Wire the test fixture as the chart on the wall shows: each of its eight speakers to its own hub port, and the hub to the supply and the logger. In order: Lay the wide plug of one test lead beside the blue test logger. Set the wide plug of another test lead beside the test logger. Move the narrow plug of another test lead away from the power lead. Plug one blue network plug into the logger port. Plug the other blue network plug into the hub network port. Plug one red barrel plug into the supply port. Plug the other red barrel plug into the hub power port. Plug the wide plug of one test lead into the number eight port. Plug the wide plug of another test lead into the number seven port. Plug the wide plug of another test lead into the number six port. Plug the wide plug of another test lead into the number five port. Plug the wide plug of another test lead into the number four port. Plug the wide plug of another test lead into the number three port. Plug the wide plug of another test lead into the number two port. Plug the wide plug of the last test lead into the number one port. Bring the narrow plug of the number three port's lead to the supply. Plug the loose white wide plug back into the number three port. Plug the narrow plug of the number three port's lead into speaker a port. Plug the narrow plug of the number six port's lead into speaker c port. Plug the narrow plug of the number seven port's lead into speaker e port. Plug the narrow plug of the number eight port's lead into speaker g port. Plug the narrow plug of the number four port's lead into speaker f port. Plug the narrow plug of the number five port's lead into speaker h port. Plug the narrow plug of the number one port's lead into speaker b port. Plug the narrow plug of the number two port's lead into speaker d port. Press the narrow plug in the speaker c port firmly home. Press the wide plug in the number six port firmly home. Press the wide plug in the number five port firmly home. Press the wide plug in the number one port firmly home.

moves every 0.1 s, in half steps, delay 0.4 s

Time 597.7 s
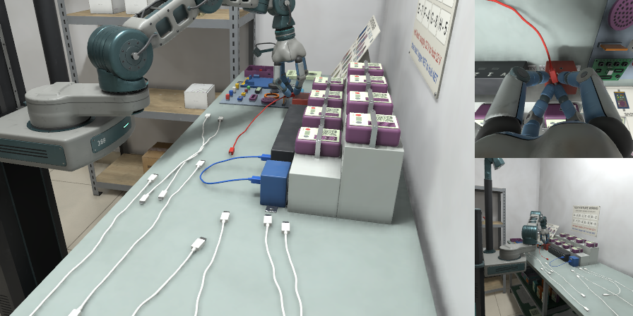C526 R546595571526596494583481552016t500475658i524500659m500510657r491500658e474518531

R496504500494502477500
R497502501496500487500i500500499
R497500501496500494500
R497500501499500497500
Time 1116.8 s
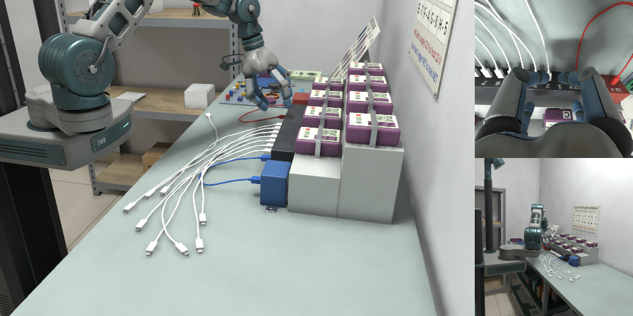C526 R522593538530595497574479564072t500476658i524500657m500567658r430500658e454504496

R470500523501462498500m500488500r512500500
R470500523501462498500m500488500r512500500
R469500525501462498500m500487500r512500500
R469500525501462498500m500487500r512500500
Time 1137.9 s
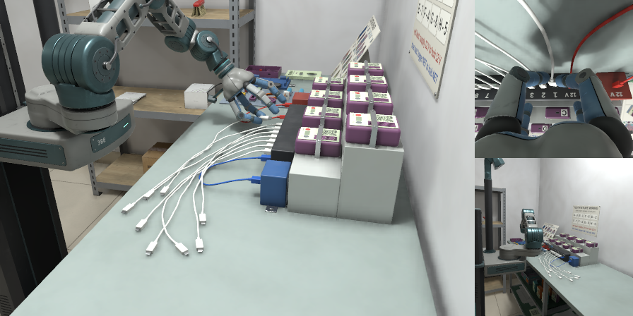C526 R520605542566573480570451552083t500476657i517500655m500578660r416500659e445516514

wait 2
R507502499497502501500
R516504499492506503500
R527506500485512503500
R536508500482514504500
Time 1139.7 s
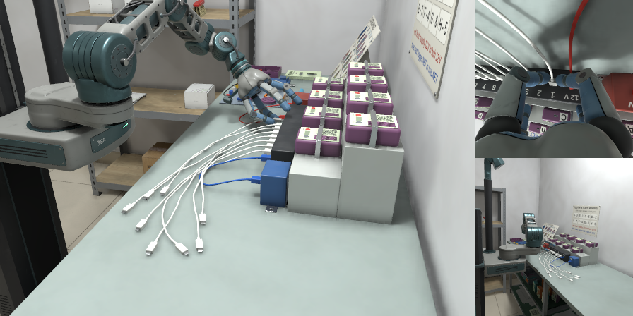C526 R530606542560571462578461550088t500477657i518500656m500584657r413500658e455524526

R509506491
R512506490
R511508492
R508508493
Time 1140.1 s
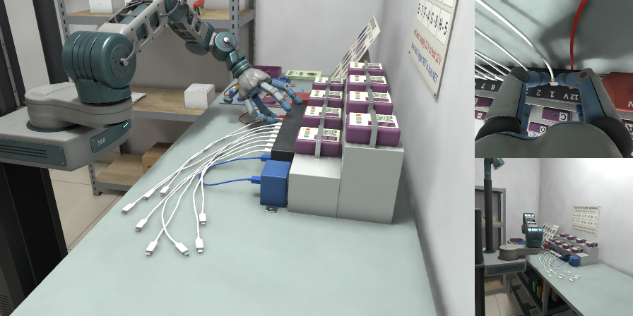C526 R530606542560570462577461550086t500478656i520500657m500583658r413500658e455524526

Rm500503499
Rm500505499
Rm500505499
hold
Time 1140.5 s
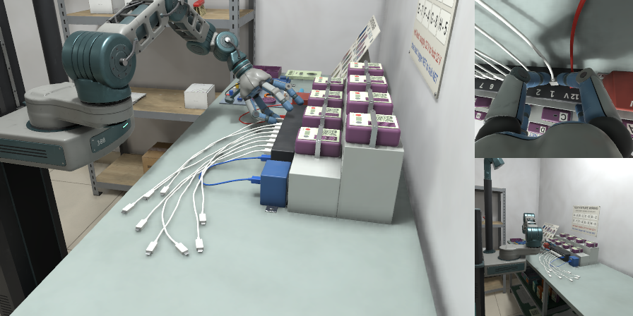C526 R531606541560571463577461550084t500478656i520500657m500581658r413500658e456524525

R505504496m500497501
R499504497i490500496m500493502
R491504500
R479504501
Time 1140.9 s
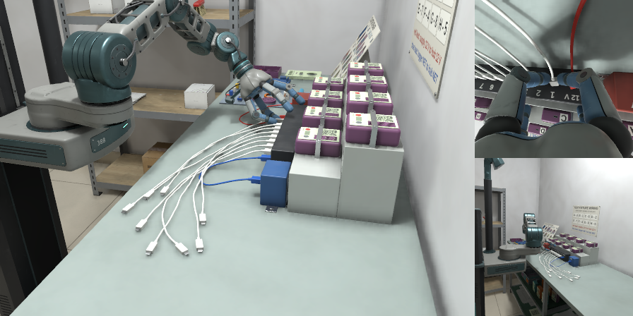C526 R531606541559571462578462550090t500478656i520500657m500588656r413500658e456524525

R469504504
R465504507
R469504509
R477504506
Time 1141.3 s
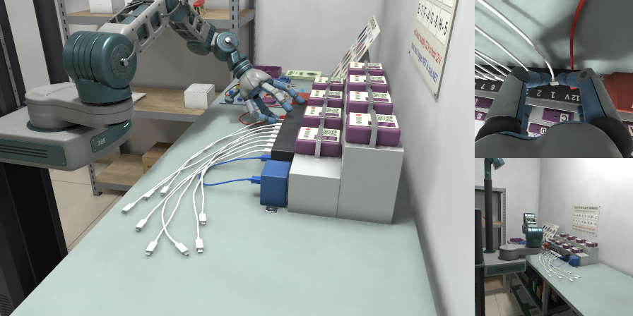C526 R530606541559571462578461549089t500479656i521500657m500587657r413500658e456524525

R486504502
hold
R496504500
hold
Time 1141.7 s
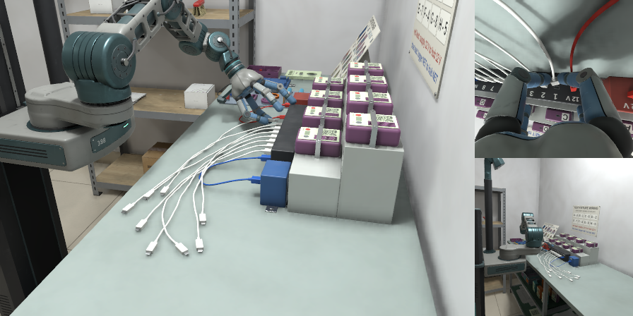C526 R524607542559571462578461549088t500480656i522500658m500587657r413500658e452523526

hold
R501502498502500501500
R505502494508502497500
R513502488519506494500
R519500485525508490500
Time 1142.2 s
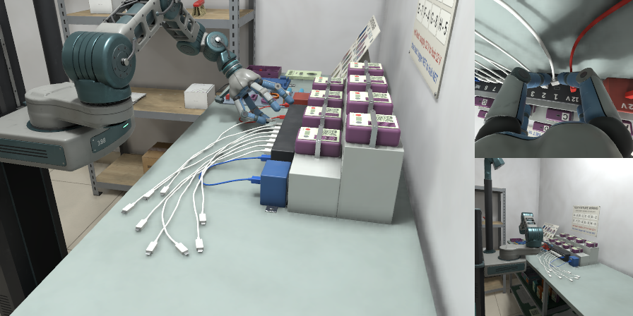C526 R523607543559571462578461549088t500480656i522500658m500587657r413500658e451523526

R520500488522506491500m500499500
R518498491517504493500
R514498494512502495500
R509500496
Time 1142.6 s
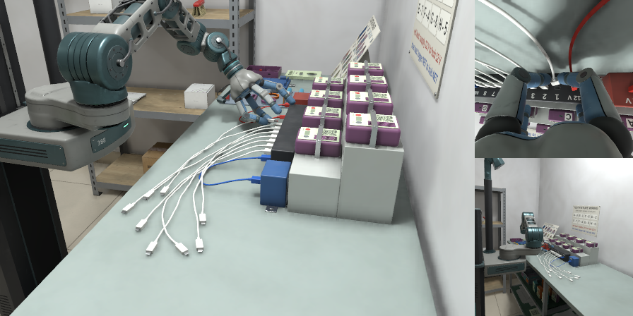C526 R526607541561572468578452541083t500480656i522500658m500582658r413500658e451522521

Rm500501500
hold
hold
R503498499
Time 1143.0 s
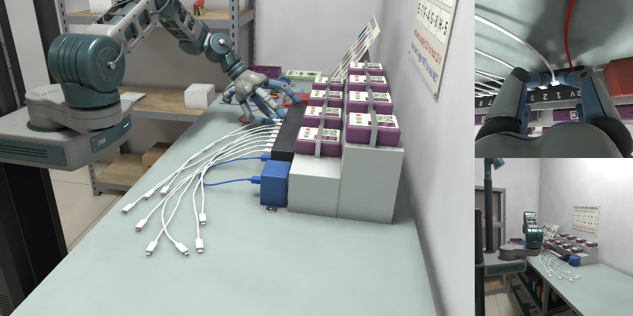C526 R529607540564572473576446535083t500480655i522500658m500582658r413500658e451521517

R507496499
R510496498e504506497
R508498497
R508500497
R507500499
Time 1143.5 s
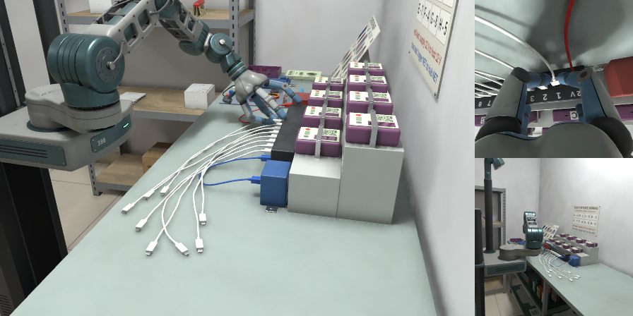C526 R529607539564572473576446535084t500480655i522500658m500583658r413500658e451521517

hold
hold
R505498498
R506498496
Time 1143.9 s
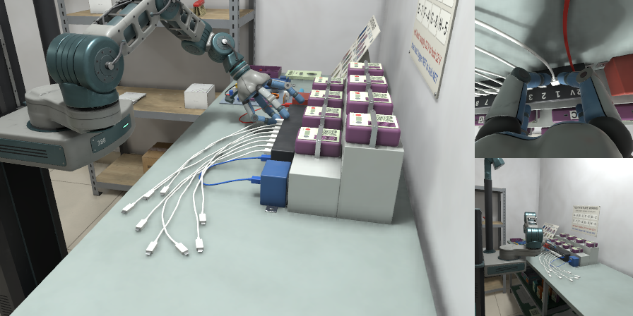C526 R531606539564572473576446535084t500480655i522500658m500583658r413500658e452522516

R510498494
R511500492
R511500492t500508496i487500494
R512500490
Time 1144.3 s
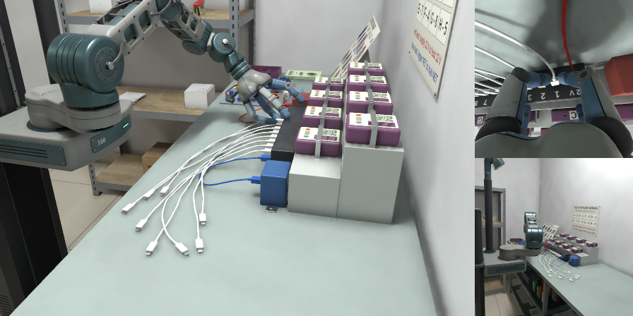C526 R531606539564572473576446535084t500480655i522500658m500583658r413500658e452522516

hold
hold
hold
hold
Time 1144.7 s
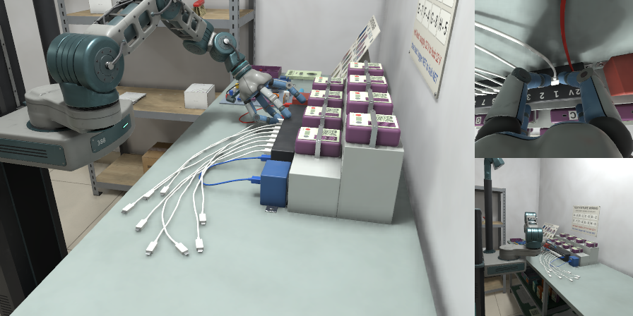C526 R532606539563572473576446535083t500482655i523500658m500583658r413500658e453522516

R504500497
Ri488500495
R503500499
hold
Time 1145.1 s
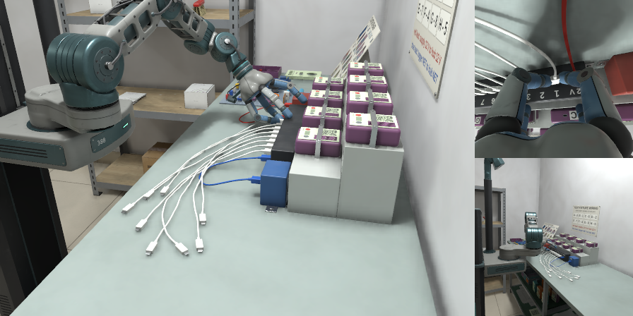C526 R533606539564572473576446535081t500483654i524500658m500583658r413500658e453522516

R503500499
hold
hold
Rt500499502i503500500
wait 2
Ri503500500
